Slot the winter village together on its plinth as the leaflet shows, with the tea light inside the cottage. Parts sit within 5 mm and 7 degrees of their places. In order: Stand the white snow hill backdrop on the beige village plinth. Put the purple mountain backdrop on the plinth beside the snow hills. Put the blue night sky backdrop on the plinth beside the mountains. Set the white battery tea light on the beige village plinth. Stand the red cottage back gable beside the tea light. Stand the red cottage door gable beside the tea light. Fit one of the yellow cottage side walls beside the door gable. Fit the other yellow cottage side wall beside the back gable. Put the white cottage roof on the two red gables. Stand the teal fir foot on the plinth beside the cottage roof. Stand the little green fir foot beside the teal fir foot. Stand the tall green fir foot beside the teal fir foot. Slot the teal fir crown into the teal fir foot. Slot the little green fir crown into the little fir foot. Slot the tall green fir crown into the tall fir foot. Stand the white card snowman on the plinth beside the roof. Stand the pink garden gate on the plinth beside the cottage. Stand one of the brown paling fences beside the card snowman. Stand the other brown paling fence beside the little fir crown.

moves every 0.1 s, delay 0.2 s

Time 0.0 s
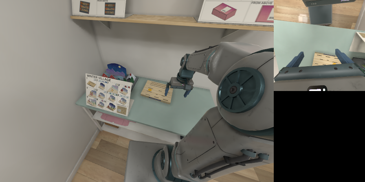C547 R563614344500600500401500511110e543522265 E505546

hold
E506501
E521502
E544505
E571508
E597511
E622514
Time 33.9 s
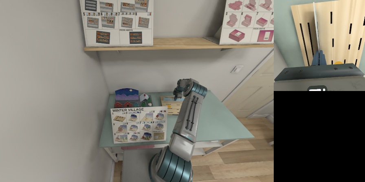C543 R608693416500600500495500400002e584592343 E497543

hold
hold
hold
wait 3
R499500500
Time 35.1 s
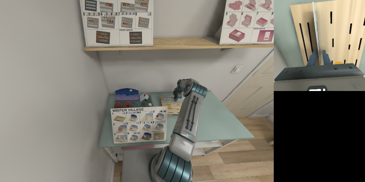C543 R608694415500600500495500400022e584592343 E497543

R491463501
R481459501
R465465502
R452476502499499500500
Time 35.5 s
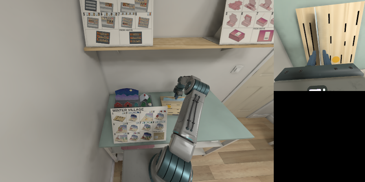C543 R605681416500600500495500400022e581582340 E497543

R445483502
R445485503500499500500
R445485502500499500500
R445486502
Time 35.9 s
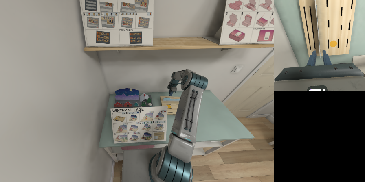C543 R584672417500600500496500400022e571572340 E497543

R444487503500499500500
R444487503500499500500
R444488503
R444490502500499500500
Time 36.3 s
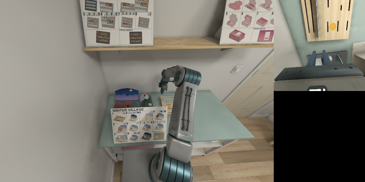C543 R561667418501600500497500400022e560566341 E497543

R444491502
R444492503500499501500
R444493503
R444495503500499500500
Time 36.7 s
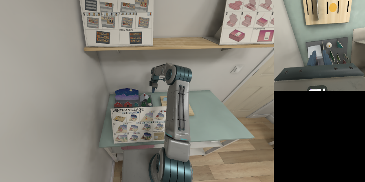C543 R538663420500600500498500400022e548564342 E497543

R443496502500499500500
R443497502
R443499503500499500500
R443500503
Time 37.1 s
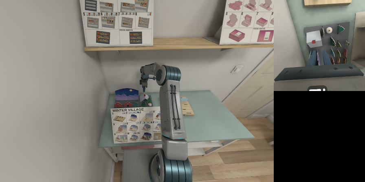C543 R518661421500600500499500400022e539565343 E497543

R443501503500499500500
R443501503
R444501503
R444502502500499500500
